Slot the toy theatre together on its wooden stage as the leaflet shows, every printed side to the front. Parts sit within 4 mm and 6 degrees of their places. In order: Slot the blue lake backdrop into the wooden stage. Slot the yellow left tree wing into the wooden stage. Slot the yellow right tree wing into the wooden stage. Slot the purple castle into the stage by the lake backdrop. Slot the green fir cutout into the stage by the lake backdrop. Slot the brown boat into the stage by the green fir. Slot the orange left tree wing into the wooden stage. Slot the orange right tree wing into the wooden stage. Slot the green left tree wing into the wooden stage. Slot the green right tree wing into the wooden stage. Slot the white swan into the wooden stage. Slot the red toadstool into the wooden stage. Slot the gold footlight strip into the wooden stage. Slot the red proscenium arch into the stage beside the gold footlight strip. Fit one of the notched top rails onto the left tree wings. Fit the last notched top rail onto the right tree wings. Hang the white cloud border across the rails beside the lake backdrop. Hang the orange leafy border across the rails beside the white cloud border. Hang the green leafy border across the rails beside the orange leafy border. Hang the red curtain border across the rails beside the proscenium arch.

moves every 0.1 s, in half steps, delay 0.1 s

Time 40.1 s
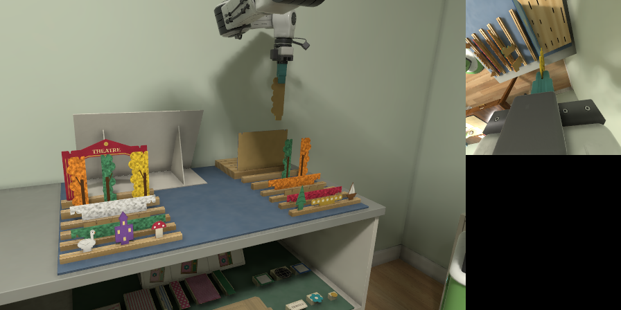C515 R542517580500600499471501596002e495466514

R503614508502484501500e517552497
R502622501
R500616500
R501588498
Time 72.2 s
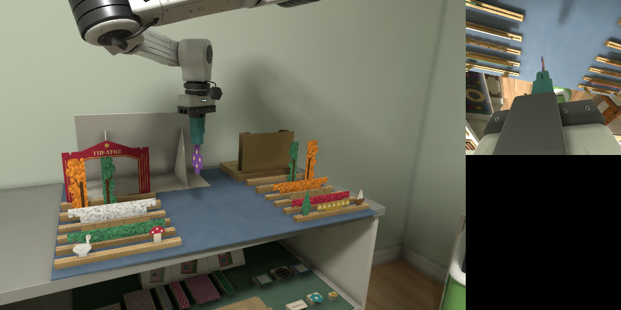C515 R475550475501600500575499566001e439479401

R569466605500562500500e468492656
R569466605501562498500e485488657
R570464603501562498500e499484655
R570464603503562499500e512478650
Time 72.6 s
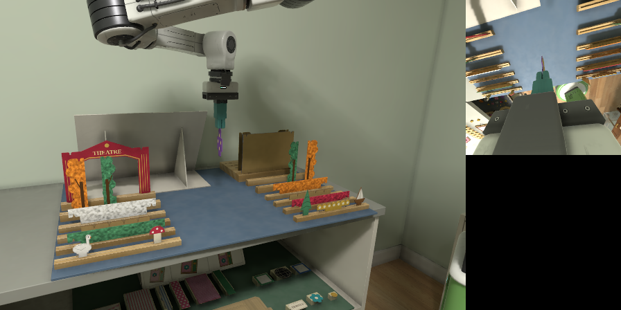C515 R488543494501600499595499532001e435477427

R569464605502562501500
R569464605500562500500
R570466603501562498500
R570466603501562498500e552474619
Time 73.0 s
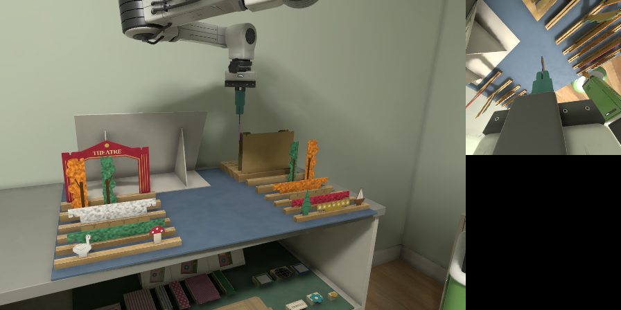C515 R503536517501600499599499486001e440473459

R569468605501564498500e561472615
R571472606502564501500e567474606
R571478606502564501500e574480599
R570486608501564498500e582488591
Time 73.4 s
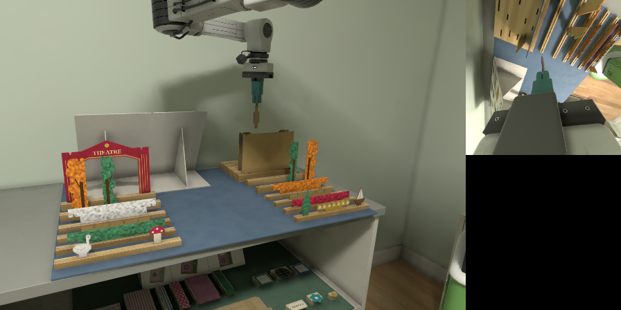C515 R518530539501600498582498443001e453467483

R568502607501562498500e588496583
R564518598502558501500e590504573
R548544574502544501500e572518550
R528570545502528501500e550534526
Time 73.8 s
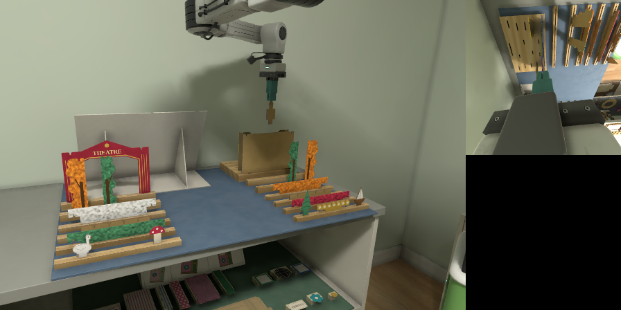C515 R533531560501600497549497413001e472466502

R508598521502512501500e529550509
R501616507e519560497
R496628498e516568489
R497622497e520566489
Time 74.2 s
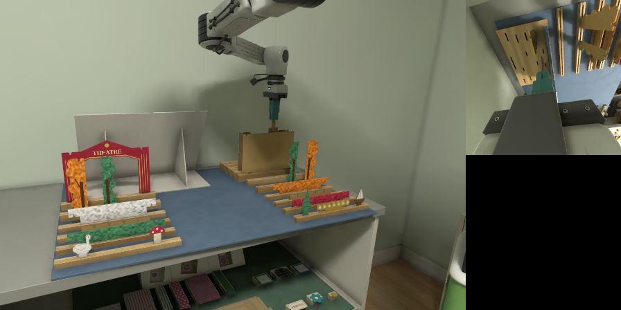C515 R535552565500600497542498409001e481476506

R498598495e518550493
R500568496
R502538496
R501518498
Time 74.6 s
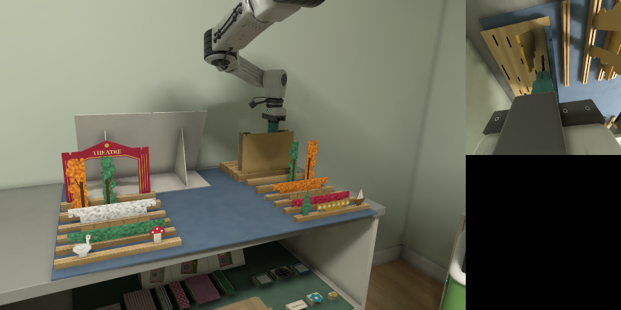C515 R535571564500600498542498409001e485486504

R498506499
hold
hold
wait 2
R501506498501502498500
